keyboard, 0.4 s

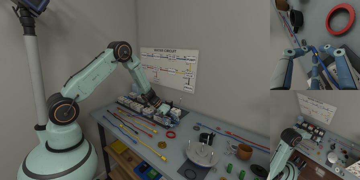R 236 548 765, 68 67 -31, -42 70 58, 24, tips 0 -20 146, 17 10 146, -17 10 147. Base. Camera 590, -2 38 93, 100 5 0

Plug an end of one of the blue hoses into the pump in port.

> d2 f2 k2 j1 x1
